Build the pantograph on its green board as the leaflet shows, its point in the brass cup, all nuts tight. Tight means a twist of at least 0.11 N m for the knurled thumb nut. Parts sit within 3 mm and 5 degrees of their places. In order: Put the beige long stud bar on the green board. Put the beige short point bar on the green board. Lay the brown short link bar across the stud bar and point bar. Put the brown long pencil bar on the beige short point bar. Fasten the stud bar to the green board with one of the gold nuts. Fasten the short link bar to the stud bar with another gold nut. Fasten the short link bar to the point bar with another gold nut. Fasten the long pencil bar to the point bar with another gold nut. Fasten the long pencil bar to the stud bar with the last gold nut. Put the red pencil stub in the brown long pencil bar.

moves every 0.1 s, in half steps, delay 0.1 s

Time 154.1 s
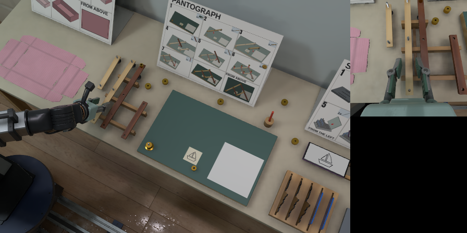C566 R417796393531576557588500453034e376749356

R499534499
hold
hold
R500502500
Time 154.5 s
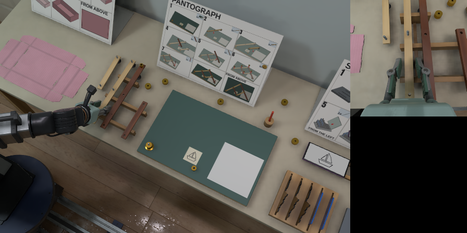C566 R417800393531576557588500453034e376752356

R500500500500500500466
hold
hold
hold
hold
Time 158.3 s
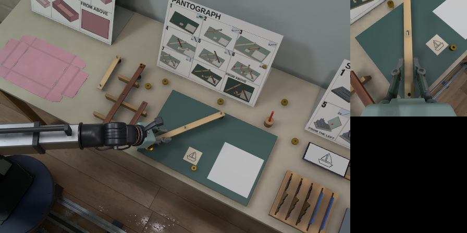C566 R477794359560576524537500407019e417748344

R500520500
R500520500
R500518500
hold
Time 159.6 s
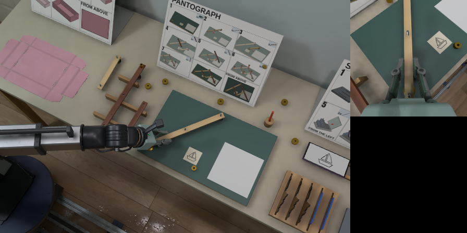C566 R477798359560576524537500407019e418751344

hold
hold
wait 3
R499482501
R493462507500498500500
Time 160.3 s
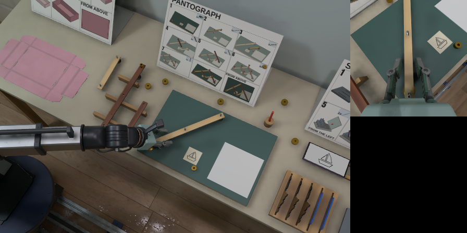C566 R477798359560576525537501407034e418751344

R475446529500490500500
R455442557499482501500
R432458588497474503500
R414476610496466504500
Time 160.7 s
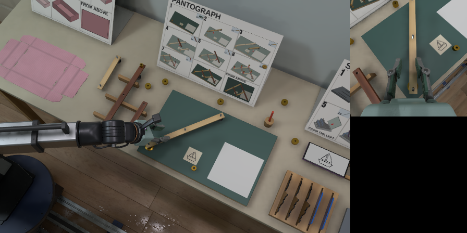C566 R472790364558577528543500410034e413744348

R402494624498462504500
R397500629498460504500
R395504631500460503500
R395504631501460501500
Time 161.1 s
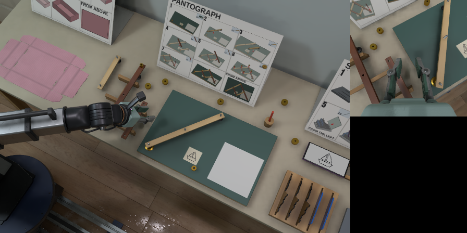C566 R457788384550578537560500420034e403742360

R395506631503458500500
R395504631503458500500
R395504631504458499500
R397504629504460499500
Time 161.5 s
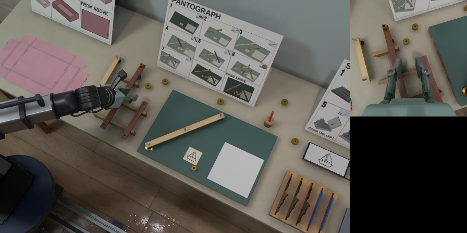C566 R442789402542578547574500433034e395743369

R400504624506462497500
R408504613507466496500
R427504592507472496500
R446502568506480497500
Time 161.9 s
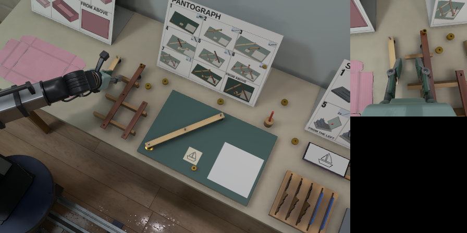C566 R425790424531576557588500452034e383744382

R469500540
R485500519
R494500508500496500500
hold
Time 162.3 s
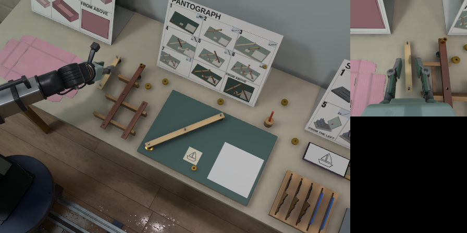C566 R420790430528575560591500458034e381745385

hold
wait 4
R501500499
hold
hold
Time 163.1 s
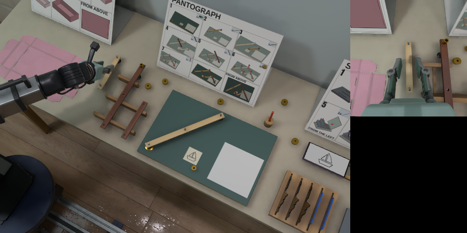C566 R419790431527575560591500459034e381745386

hold
R499516499
R499532496
R499548496503500500500
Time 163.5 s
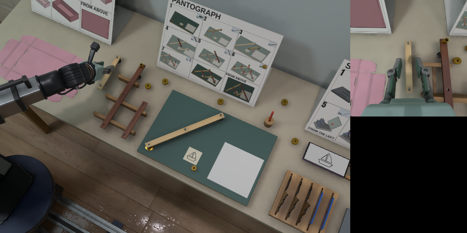C566 R419792430527575560591500459034e381746385

R500556497
R500554500
R500548500
R500532500
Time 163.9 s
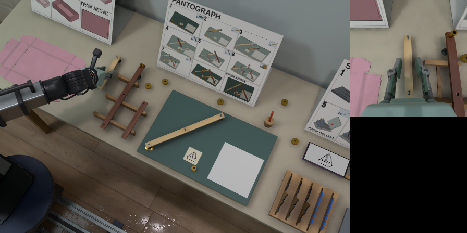C566 R419799430527574561591500459034e382752385

hold
hold
hold
R500500500500500500466
hold
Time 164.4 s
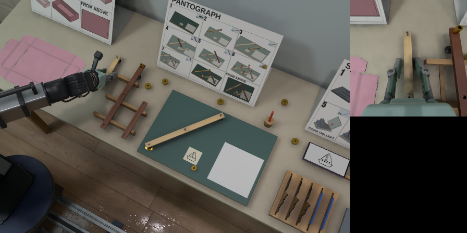C566 R419802430527574561591500459034e382756385

hold
hold
hold
hold
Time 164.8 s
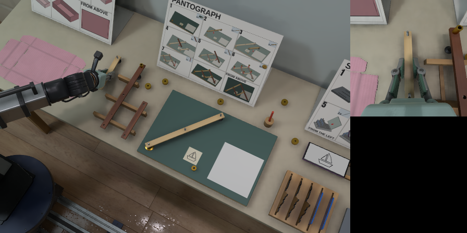C566 R419802430527574561591500459019e382756385

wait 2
R500482500
R503460497500502500500
R517432483500504500500
R535418464500508500500
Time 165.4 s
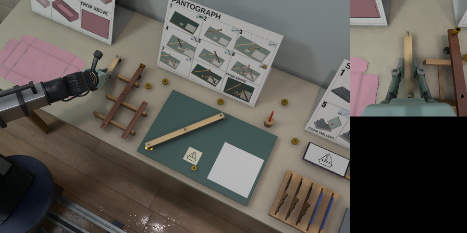C566 R420800430528574561591500459019e382754385

R564428439500514500500
R587450417500520500500
R604474401500524500500
R613488392500526500500
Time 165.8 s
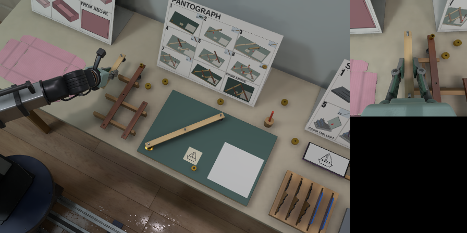C566 R430788420532574559587501452019e390744377

R617496388500528500500
R619500387499528499500
R619500387499528499500
R617500388499528499500
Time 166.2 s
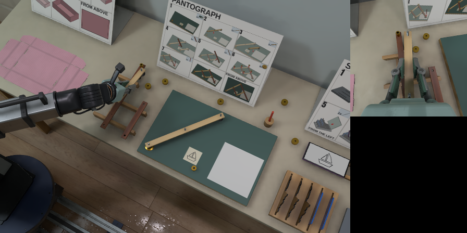C566 R446787405539574554581501441019e399743368

R616500387500528500500
R616500387500528500500
R616500387500528500500
R617500388499526499500
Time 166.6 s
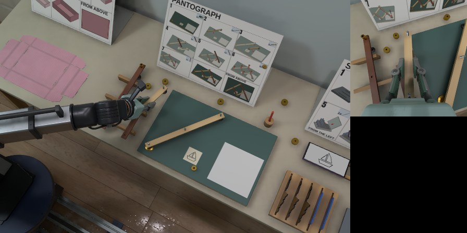C566 R465787387547574548571501429019e413743356

R619500387499526499500
R617500385499528499500
R616500387499528499500
R616500387500528500500
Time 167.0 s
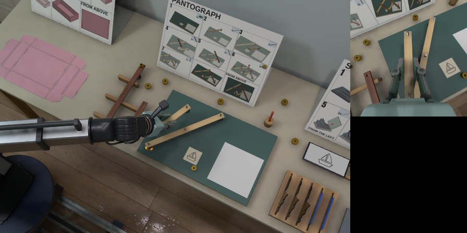C566 R483787369554574540560500420019e428744345

R616500387500528500500
R617500388500526500500
R610504392499526499500
R598510403499524499500
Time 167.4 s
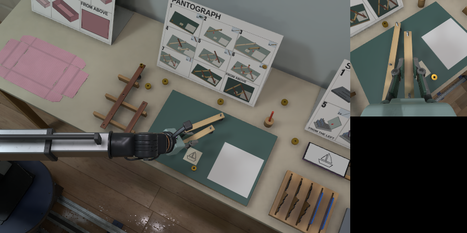C566 R504787349559574531546501411019e447744331

R571524429
R545534457500510497500
R522530479
hold
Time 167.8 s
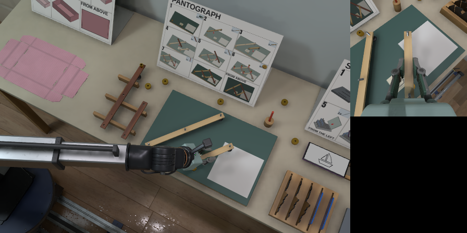C566 R516791338562574526538500407019e455748325

R501508499500502500500
hold
hold
R500500500
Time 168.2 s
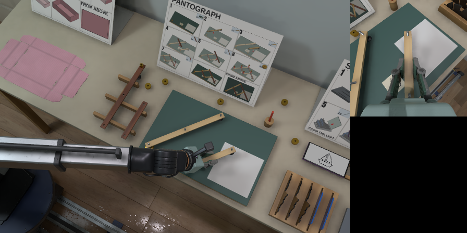C566 R516793338563574525537500407019e455749325

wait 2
R500504500
R499508501
R499512501
R499512501
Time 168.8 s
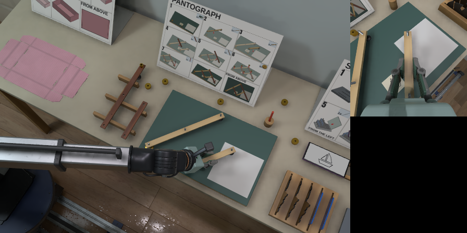C566 R516794338563574525537500407019e455750325

R500512500
R500512500
R500512500
R500512500
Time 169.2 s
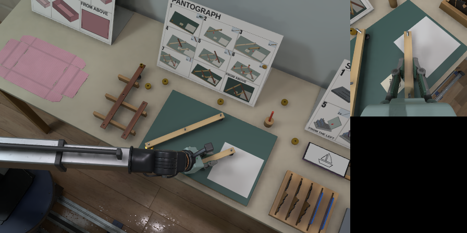C566 R516796338563574525537500407019e455751325

R500510500
R500508500
hold
hold
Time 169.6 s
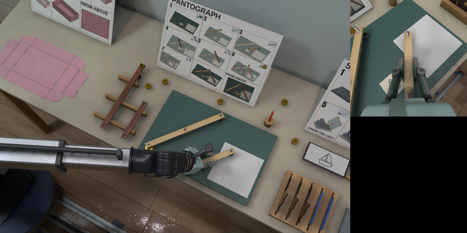C566 R516797338563574525537500407019e455752325

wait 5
R500500500499498501515
hold
hold
R499500499500500500500
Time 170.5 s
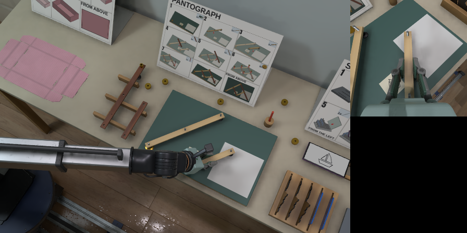C566 R516797338562574525537500407032e456752325

hold
hold
R500500500
hold
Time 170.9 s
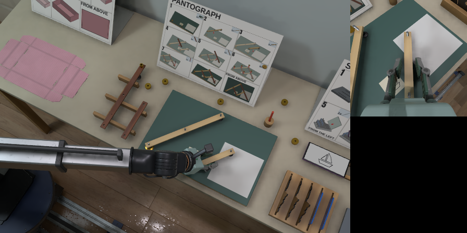C566 R516797338562574525537500407034e456752325

hold
R499482501
R491462505500498500500
R466446519499490501500
R436442537498482504500
R401456556497472506500
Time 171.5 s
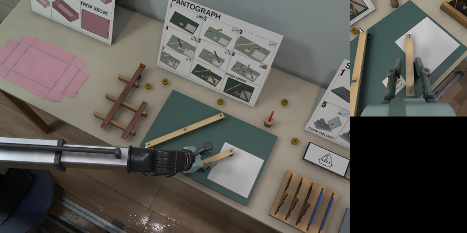C566 R513792339561574526540500408034e452746326

R377476571496464507500
R362490579497460506500
R357496582497458506500
R354498584498456504500
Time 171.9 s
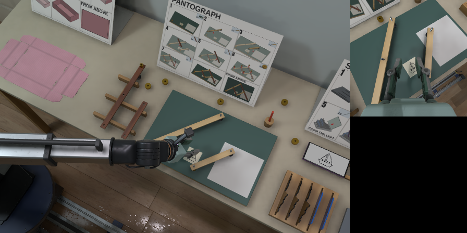C566 R497787348555577534554499416034e441743330

R354500584500456503500
R352500583501456501500
R354500582503456500500
R361500580504458499500
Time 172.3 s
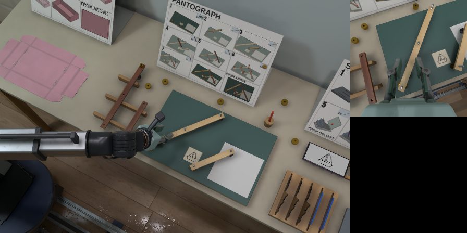C566 R471787363543578546574500433034e419742337

R372500572504462499500
R398500559504468499500
R425500544504476499500
R456500526
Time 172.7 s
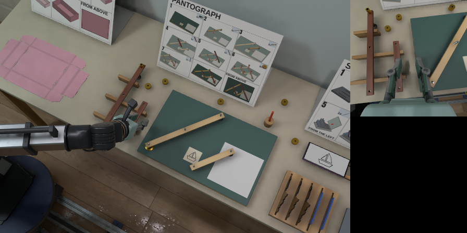C566 R451787374533576555586500449034e407742342

hold
hold
hold
hold
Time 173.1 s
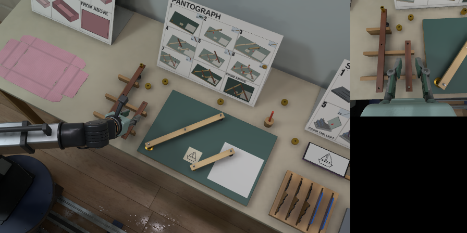C566 R447787377531576558588500453034e405743343

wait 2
R499516499
R497532500
R497550500
R499556501
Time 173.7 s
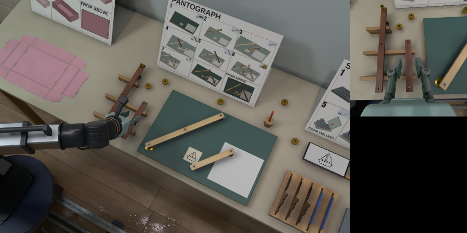C566 R447790377531576558588500453034e405746342

R499554501
R499548501
R500532500
hold
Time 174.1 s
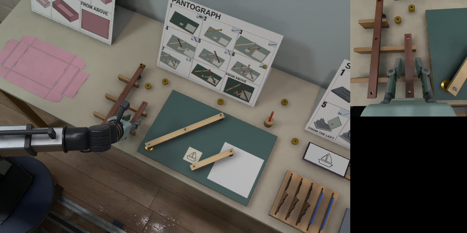C566 R447798377531575558588500453034e405753343

R500508500
hold
R500500500500500500466
R500500500
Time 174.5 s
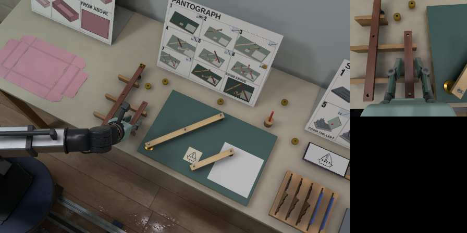C566 R447800377531576558588500453034e405753343

hold
hold
hold
hold
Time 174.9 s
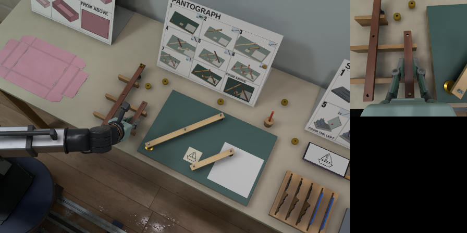C566 R447800377531575558588500453019e405753343

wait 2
R501484499
R503464497500498500500
R516438490500494500500
R532422481500488500500
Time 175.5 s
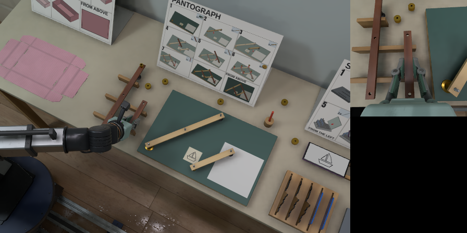C566 R447797377531576558588500453019e405752342

R563428465500476500500
R587446450500466500500
R610468439500458500500
R620484432500454500500
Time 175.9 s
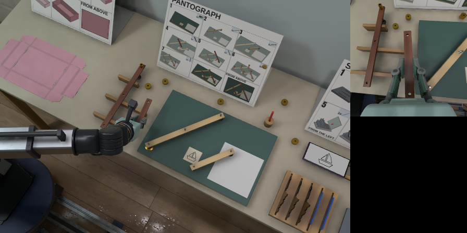C566 R457786371523576561594500465019e416742337

R625492428500452500500
R626498426500452500500
R626500426500452500500
R626502426500452500500
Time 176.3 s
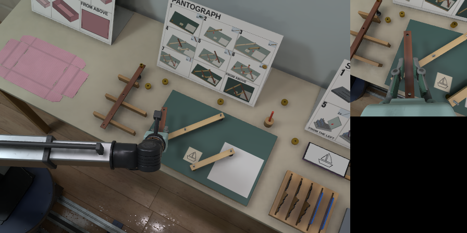C566 R479785358504576565600500494019e452741323

R618508432500456500500
R603516437500460500500
R573526458500472500500
R543534476
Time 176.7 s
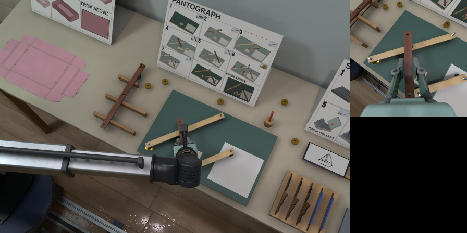C566 R495786349490576565599500515019e473742316

R517528489
R506516494
hold
hold
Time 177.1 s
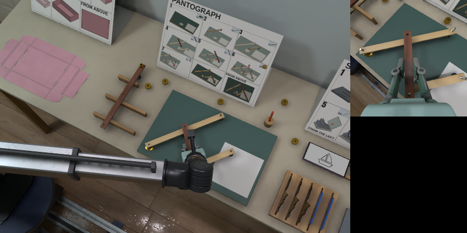C566 R499790347488576564598500519019e481746313

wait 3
R501504501500498500500
R501506501
R501510501
R500510500
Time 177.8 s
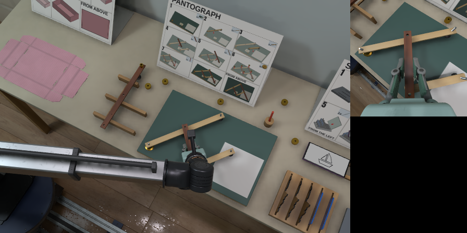C566 R499791347487576564598500520019e481747314

R500512500
R500514500
R500516500
R500520500
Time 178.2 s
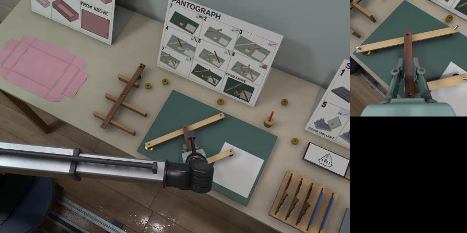C566 R499793347487576564598500520019e481748314

R500520500
R500518500
hold
R500506500
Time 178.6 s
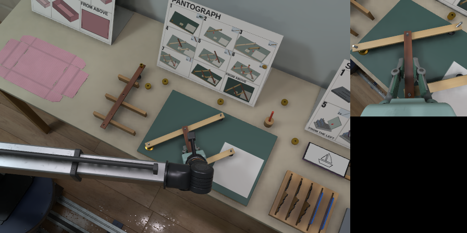C566 R499796347487576564598500520019e481751314

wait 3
R500500500500500500500
hold
hold
R500500500500500500515
hold
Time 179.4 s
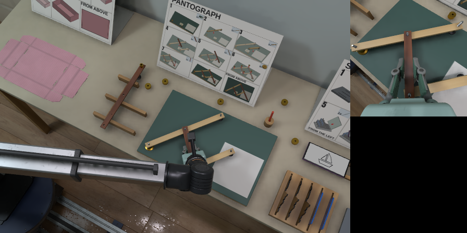C566 R499796347487575564598500520019e481751313

hold
hold
hold
hold
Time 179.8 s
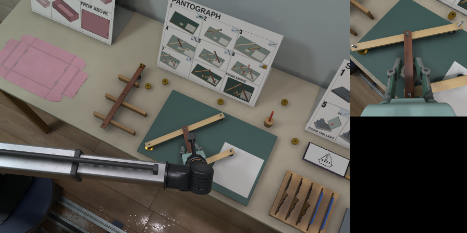C566 R499796347487575564598500520034e481751313

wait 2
R499482501
R491462505499494496500
R467450518495476480500
R440450533491454462500
R415464548487434446500
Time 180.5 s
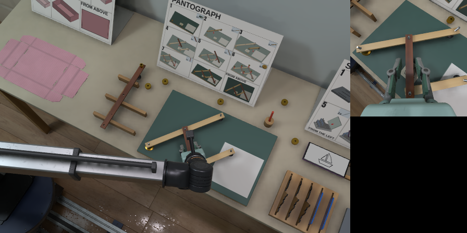C566 R496791349487577562596495526034e477744317

R401478556483420439500
R393492558482412437500
R390498561480406439500
R388500560480402444500
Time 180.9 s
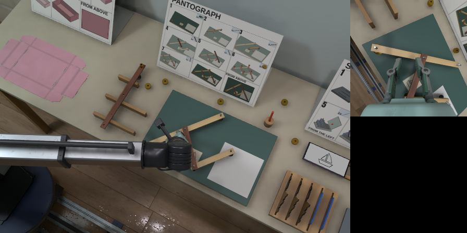C566 R481787357490586550570471565034e459737331

R388500563479400449500
R387500561477398453500
R388500560477396456500
R388500560475394460500
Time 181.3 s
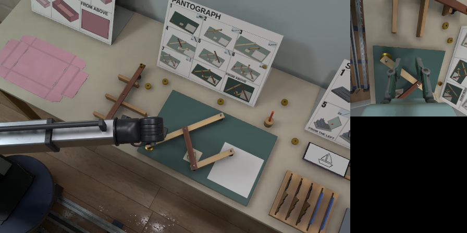C566 R463787367493594534516467593034e440734348

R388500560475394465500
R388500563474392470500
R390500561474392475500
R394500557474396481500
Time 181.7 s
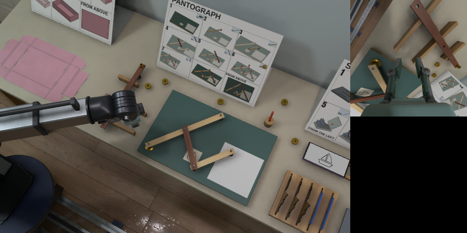C566 R445787377497598517456483588034e420732364

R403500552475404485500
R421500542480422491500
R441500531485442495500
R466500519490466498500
